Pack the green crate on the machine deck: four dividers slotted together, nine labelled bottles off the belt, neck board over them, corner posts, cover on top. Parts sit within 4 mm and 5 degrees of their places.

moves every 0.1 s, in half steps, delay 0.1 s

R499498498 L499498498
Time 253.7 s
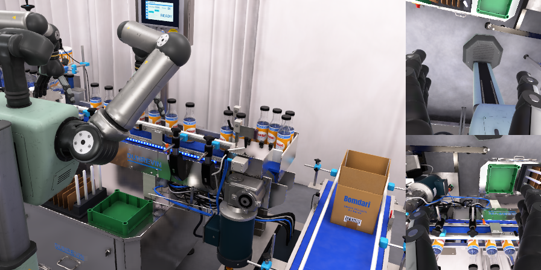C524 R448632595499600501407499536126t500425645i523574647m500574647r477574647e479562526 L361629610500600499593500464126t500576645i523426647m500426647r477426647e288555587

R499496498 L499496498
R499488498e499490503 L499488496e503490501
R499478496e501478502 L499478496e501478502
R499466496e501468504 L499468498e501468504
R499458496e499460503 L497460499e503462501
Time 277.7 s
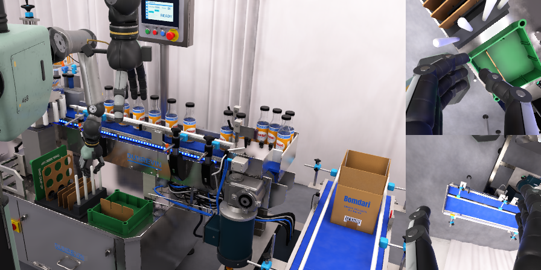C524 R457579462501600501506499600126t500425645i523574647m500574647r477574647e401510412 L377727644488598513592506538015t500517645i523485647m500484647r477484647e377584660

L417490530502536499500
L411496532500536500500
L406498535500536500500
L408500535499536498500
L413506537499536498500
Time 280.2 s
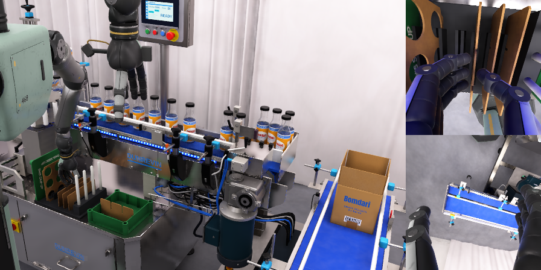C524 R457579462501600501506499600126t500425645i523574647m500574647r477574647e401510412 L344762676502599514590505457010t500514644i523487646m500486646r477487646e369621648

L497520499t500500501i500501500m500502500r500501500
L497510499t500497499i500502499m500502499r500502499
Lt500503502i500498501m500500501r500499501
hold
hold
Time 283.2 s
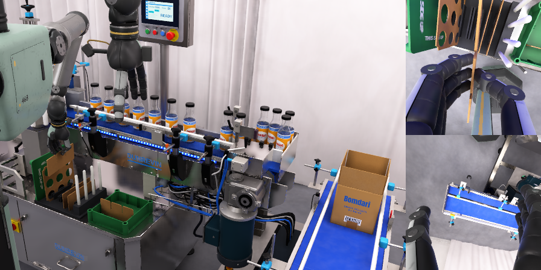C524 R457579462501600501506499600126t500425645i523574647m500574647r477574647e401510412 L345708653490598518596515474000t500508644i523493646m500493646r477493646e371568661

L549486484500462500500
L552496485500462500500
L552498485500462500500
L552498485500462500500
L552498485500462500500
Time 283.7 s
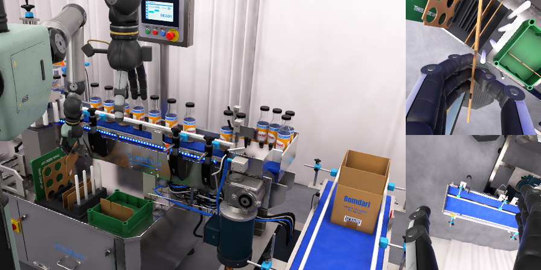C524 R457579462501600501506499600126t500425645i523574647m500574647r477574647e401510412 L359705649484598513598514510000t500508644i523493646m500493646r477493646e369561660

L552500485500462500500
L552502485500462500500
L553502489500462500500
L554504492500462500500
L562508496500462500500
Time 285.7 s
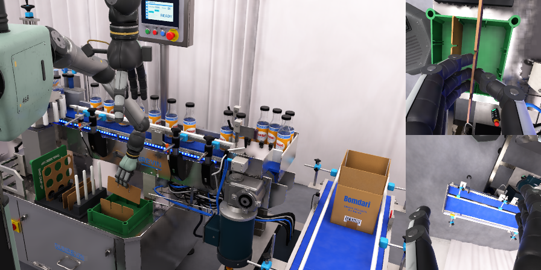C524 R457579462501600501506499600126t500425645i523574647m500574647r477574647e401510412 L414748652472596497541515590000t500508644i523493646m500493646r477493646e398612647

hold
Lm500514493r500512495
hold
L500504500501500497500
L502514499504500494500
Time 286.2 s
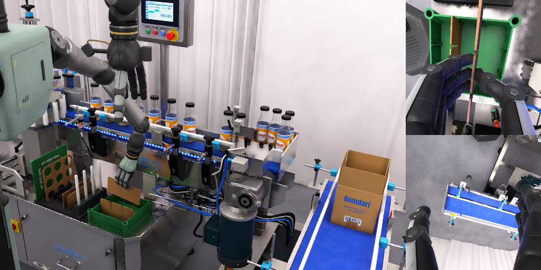C524 R457579462501600501506499600126t500425645i523574647m500574647r477574647e401510412 L414749653472596498541514590000t500508644i523493646m500493646r477493646e398614647

L502520499
L501522497
L501518497
L506512494
L505508496501500496500
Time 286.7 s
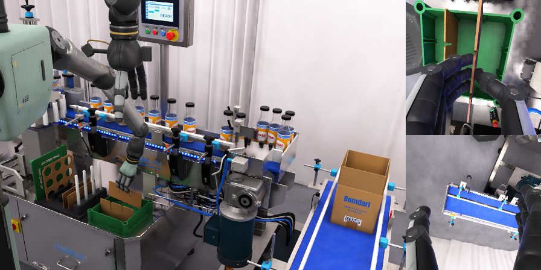C524 R457579462501600501506499600126t500425645i523574647m500574647r477574647e401510412 L415754653474597499541512590000t500508644i523493646m500493646r477493646e399618644

L497510499497500492500
L491514503494500489500
L491522503494500489500
L490532501497500491500
L494542500
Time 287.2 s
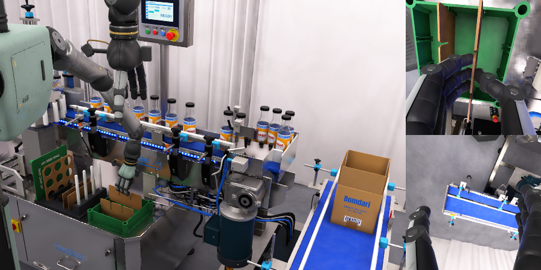C524 R457579462501600501506499600126t500425645i523574647m500574647r477574647e401510412 L414760653481598496542512590000t500508644i523493646m500493646r477493646e397620643

L496542501
L499532498
L499518498
hold
L497500499
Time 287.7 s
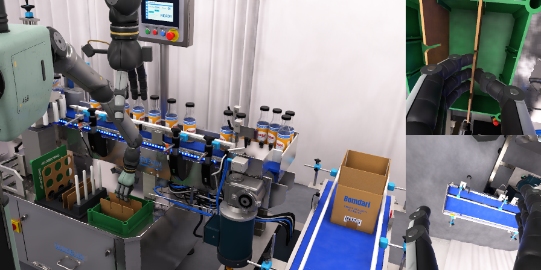C524 R458579462501600501506499600126t500425645i523574647m500574647r477574647e401510412 L414768653483598496542511590000t500507644i523493646m500493646r477493646e398629636

hold
hold
L499498498
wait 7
Lt500486493i500509496m500510496r500508497
Lt500496498i500503499m500503499r500503499
Lt500501500i500499500m500499500r500499500
hold
Li500499500m500499500r500499500
Lt500501500i500499500r500499500
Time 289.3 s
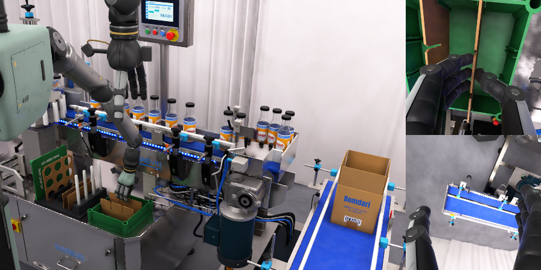C524 R457579462501600501506499600126t500425645i523574647m500574647r477574647e401510412 L414768653483598496542511590001t500510644i523491647m500491647r477491647e398629636

Lt500503500i500497500m500497500r500497500
Lt500507500i500494500m500493500r500494500
Lt500507500
Lm500496500
hold
hold
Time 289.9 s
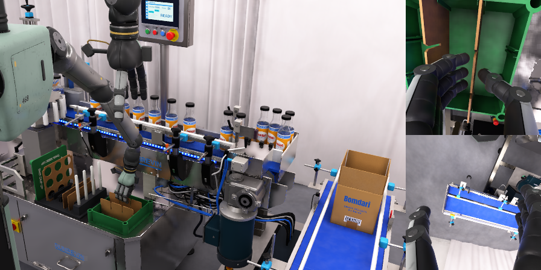C524 R457579462501600501506499600126t500425645i523574647m500574647r477574647e401510412 L414768653483598496542511590015t500517644i523485647m500485647r477485647e398629635

L497494499
L497478499
L494460500500502500500
L484436495500508500500
L469420489500518500500
L455424485502526499500
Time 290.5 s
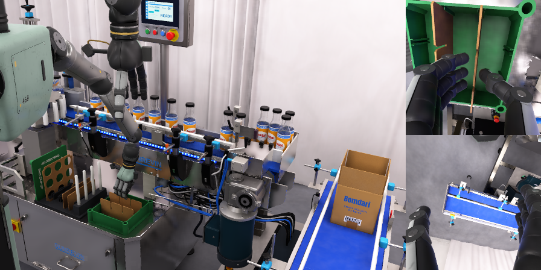C524 R458579462501600501506499600126t500425645i523574647m500574647r477574647e401510412 L412760653483598497545511589015t500517644i523485647m500485647r477485647e395620644

L445436480502532499500
L440442478502536499500
L440444478504536499500
L441444480504536499500
L441446480502536499500
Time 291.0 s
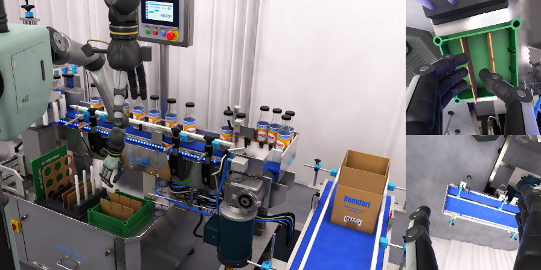C524 R457579462501600501506499600126t500425645i523574647m500574647r477574647e401510412 L398742648484599505569508572015t500517644i523485647m500485647r477485647e386600656

L439448482502536499500
L437452487504534499500
L435458494502534499500
L432466499502536499500
L429476507502536499500
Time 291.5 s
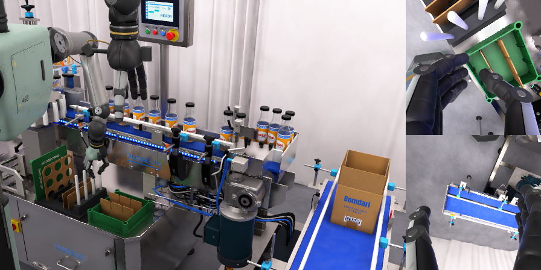C524 R457579462501600501506499600126t500425645i523574647m500574647r477574647e401510412 L382729645487598513589506545015t500517644i523485647m500485647r477485647e379586660

L425484514500536500500
L423490521500536500500
L422496524500536500500
L423498528499536498500
L425500527499536498500
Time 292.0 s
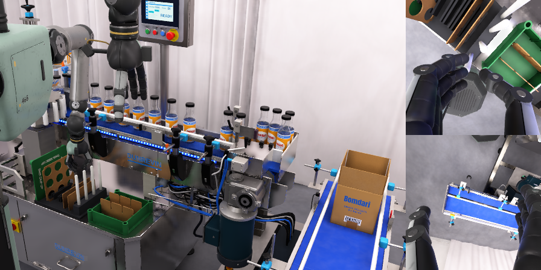C524 R457579462501600501506499600126t500425645i523574647m500574647r477574647e401510412 L362725649492598517599506512015t500517644i523485647m500485647r477485647e375581661

L428508532500536500500
L438520535500536500500
L461544540498534501500
L483566546498532501500
L507580546498526501500
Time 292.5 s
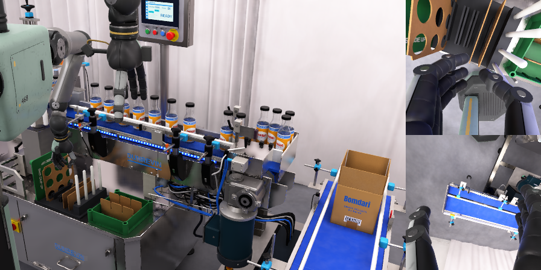C524 R457579462501600501506499600126t500425645i523574647m500574647r477574647e401510412 L345730659498598518597506478015t500517644i523485647m500485647r477485647e372589660

L519584544498522501500e503578478
L523576539498518501500e509574476
L523564530498514501500
L516546522500510500500
L507526515502506499500
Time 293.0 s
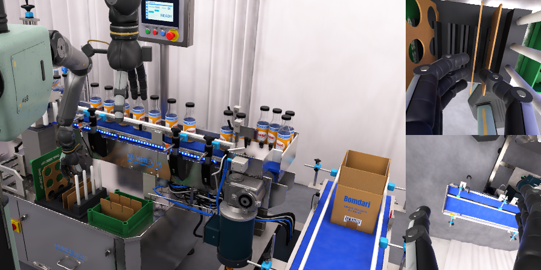C524 R457579462501600501506499600126t500425645i523574647m500574647r477574647e401510412 L350752671501599515591505458015t500517644i523485647m500485647r477485647e373609654

L502510506
hold
L499498498500500500500
hold
hold
L495514497t500499501i500502500m500502500r500502500
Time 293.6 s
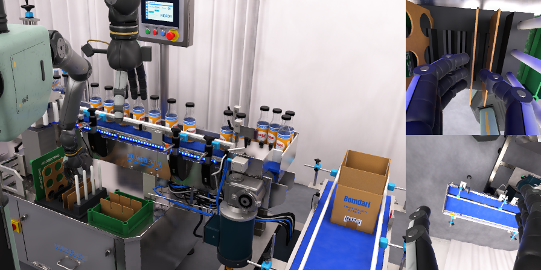C524 R457579462501600501506499600126t500425645i523574647m500574647r477574647e401510412 L351755673502599515590505456015t500517644i523485647m500485647r477485647e373612652

L495530497500498500500t500501500i500501500m500501500r500501500
L497536497t500494498i500503499m500504499r500504499
L496532499t500499500i500501500m500502500r500501500
L496526499t500499500
L500518500t500493498i500504499m500504499r500504499
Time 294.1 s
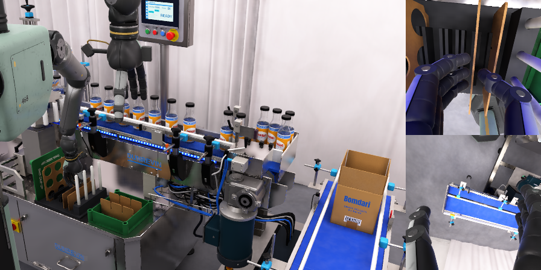C524 R457579462501600501506499600126t500425645i523574647m500574647r477574647e401510412 L350763672502599515590505457010t500515644i523487646m500487646r477487646e371620648

L500510500t500500501i500501500m500501500r500501500
Lt500499500i500501500m500501500r500501500
Lt500495498i500503499m500503499r500503499
Lt500500501i500500501m500499500r500499500
Lt500501501
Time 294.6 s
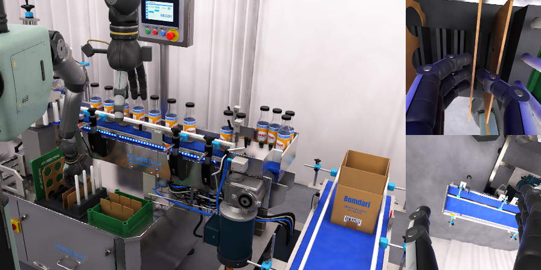C524 R457579462501600501506499600126t500425645i523574647m500574647r477574647e401510412 L350766673501599515590505457006t500513644i523489646m500489646r477489646e371623646

Li500498501r500498501
Lt500499501i500503500m500503501r500503501
Lt500496500i500506499
Li500506500m500505500r500505500
Lt500495500i500505500m500506500r500506500
